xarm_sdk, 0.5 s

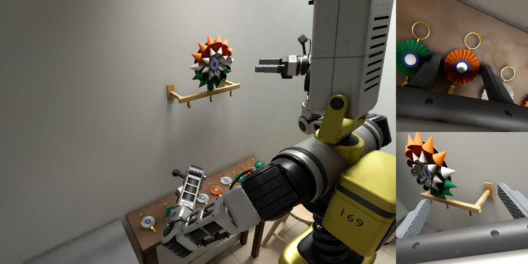R 417 -126 592, 80 60 -7, 60 -80 -2, 110. L 491 178 19, 33 5 -94, 16 -99 0, 68. Camera -160 530 801, 72 -47 -50, -55 -83 -1
right.set_servo_cartesian([416.6, -125.8, 592.4, -167.6, -85.9, 24.4])
right.set_gripper_position(850)
left.set_servo_cartesian([491.3, 177.5, 18.9, -180.0, -19.8, 8.9])
left.set_gripper_position(524)

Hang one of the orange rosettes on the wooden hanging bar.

left.set_servo_cartesian([491.0, 177.6, 17.3, -180.0, -19.8, 8.9])
left.set_gripper_position(400)
